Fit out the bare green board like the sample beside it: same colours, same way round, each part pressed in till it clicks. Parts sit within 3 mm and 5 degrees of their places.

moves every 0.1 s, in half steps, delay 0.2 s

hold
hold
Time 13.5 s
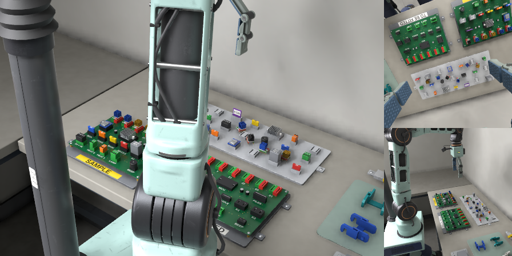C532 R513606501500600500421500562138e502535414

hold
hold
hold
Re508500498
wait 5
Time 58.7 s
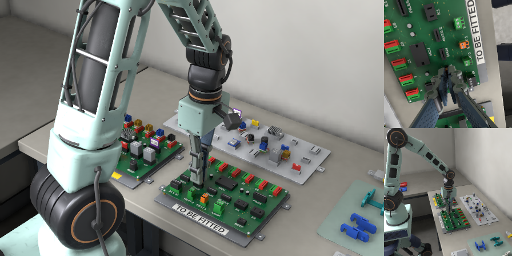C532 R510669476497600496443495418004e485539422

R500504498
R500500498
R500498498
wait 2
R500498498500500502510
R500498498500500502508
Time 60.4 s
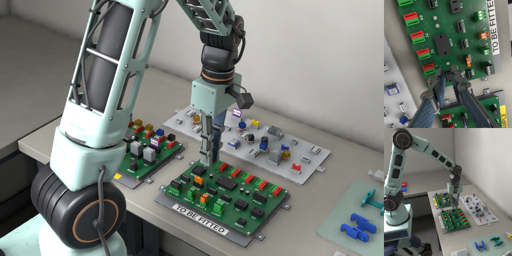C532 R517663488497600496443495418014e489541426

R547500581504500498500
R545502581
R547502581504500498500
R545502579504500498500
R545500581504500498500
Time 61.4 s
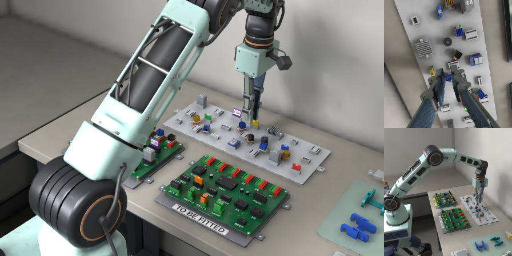C532 R542664531499600499442499418014e509566454

R510510516504500498500
R504506508
R502506502
R502504500500500500500
R500500500
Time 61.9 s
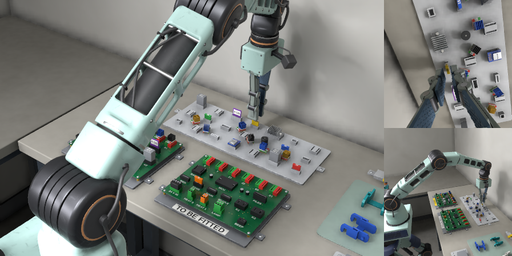C532 R545666537500600501442500418014e511573460

hold
hold
R500516498
R498530498
R500528498
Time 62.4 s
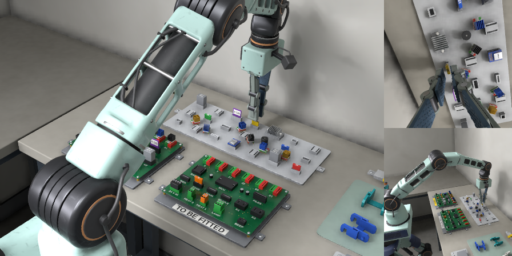C532 R546667537500600501442500418014e511573460

R500516500
hold
hold
hold
R500500500500500500486
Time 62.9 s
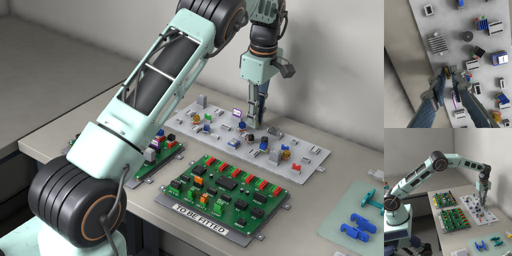C532 R545672537500600501442500418014e511574461

hold
hold
hold
hold
hold
R500498500
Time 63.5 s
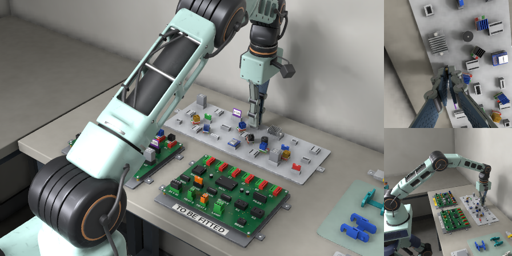C532 R546672537500600501442500418005e511574461

R500488500
R498476496
R492468480
R483466460
R475474440498500502500
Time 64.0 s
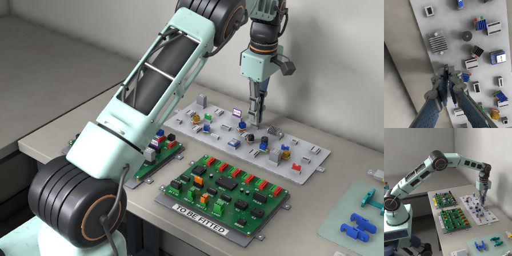C532 R545669537500600501442501418004e511573460

R469482426
R467492420
R465496418498500502500
R465498420496500502500
R467498420
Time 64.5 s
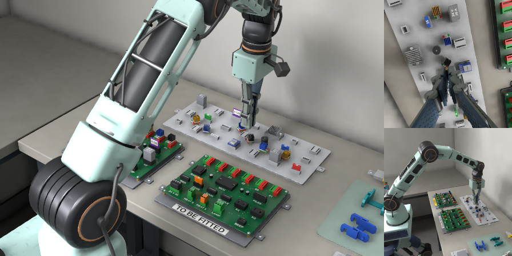C532 R539664522500600500442500418004e506558447

R465500418496500502500
R467500418
R467500420496500502500
R467498422
R467500420496500502500
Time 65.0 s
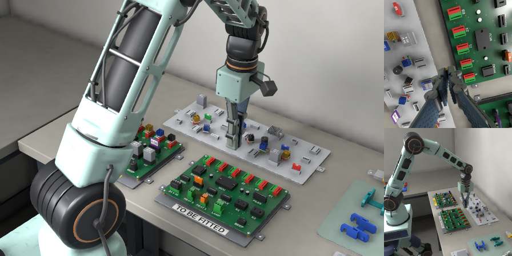C532 R529664498499600499442498418004e497546433

R467500422
R471504430496500504500
R475506444
R483510462
R490510476
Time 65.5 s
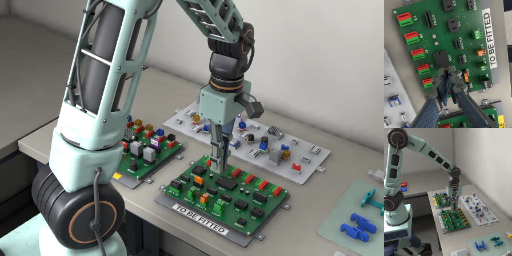C532 R520664477497600497442496418004e487539421

R496510488
R498508494
R500504498
hold
hold
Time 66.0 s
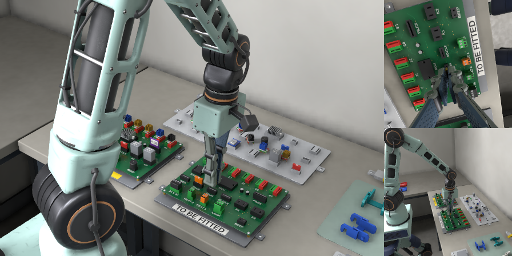C532 R517666471497600496442495418004e485538419

hold
R500504500
R500508502498500500500
R500512502
R500512500
R500514498
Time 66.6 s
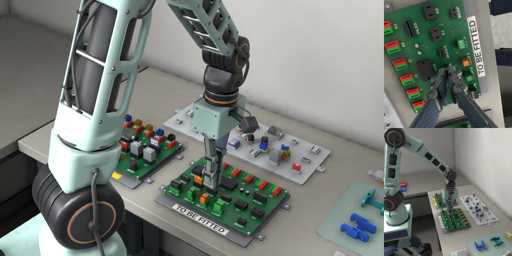C532 R517668471496600495442494418004e485539419

R500522498
R498528498
R498532498
R498518498
R498502498
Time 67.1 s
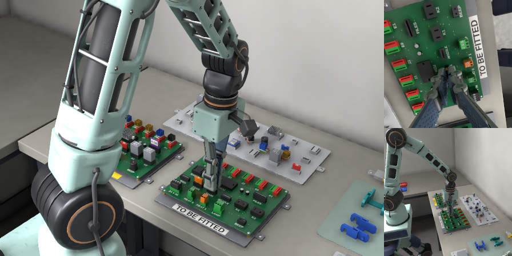C532 R517669471497600495442495418004e487539421

R498498498
hold
hold
R500500500500500500500
hold
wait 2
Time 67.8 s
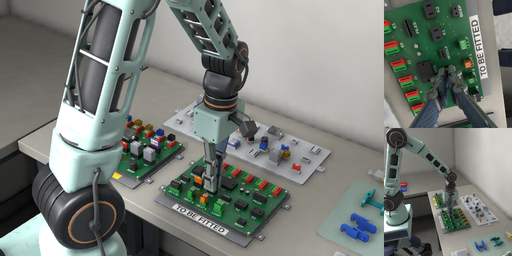C532 R517670471497600495443495418004e487539420

R500500500500500500510
R500500500500500500508
hold
hold
R502492500
R508476502
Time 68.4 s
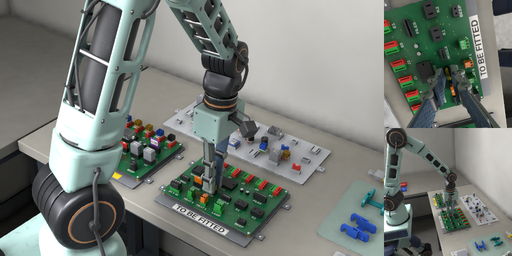C532 R517670471497600495443494418014e487539420

R522470510
R548480523
R572492533
R587500539502500500500
R587500541504500498500
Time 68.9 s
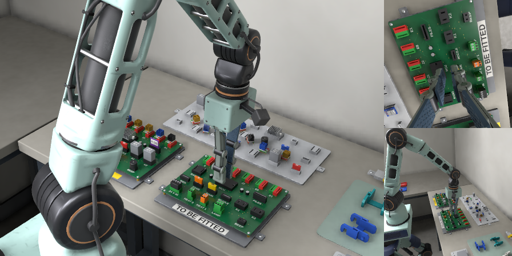C532 R525665475497600495443495418014e488539420

R589500541
R591502543504500496500
R589502541
R581500537504500496500
R566504531
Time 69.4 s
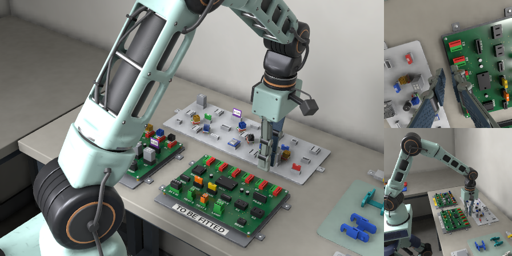C532 R549665486498600498442497418014e503547428

R552506525504500498500
R536506518504500498500
R522506510
R510506506
R504506504
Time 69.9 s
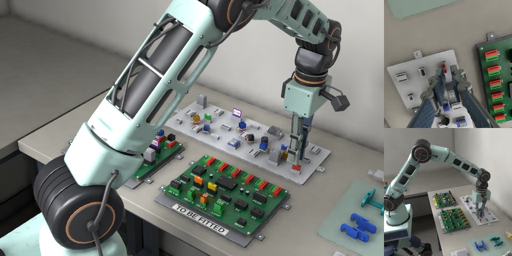C532 R563666492499600500442499418014e513555433

hold
hold
R498516498500500498500
R498530498
R500528498
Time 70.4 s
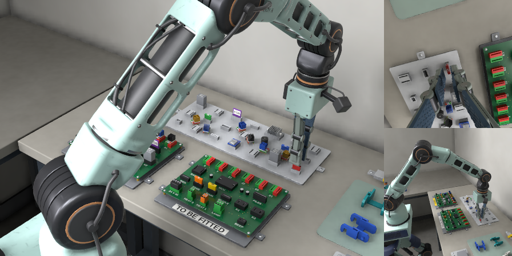C532 R565667493500600500442500418014e514556434

R500516498
hold
hold
R500500502
hold
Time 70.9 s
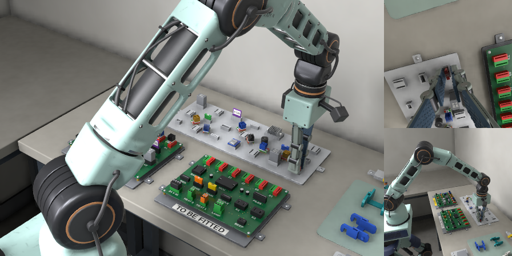C532 R565672492500600500442500418014e515558435

hold
hold
R500500500500500500486
hold
hold
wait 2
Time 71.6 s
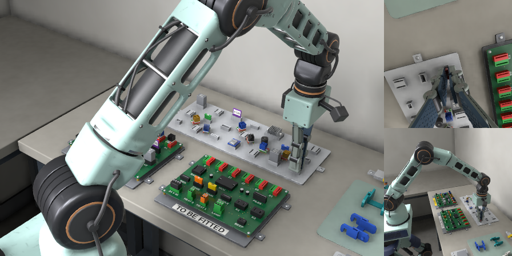C532 R565672493500600500442500418005e516558435

hold
hold
hold
R500494498
R498482498
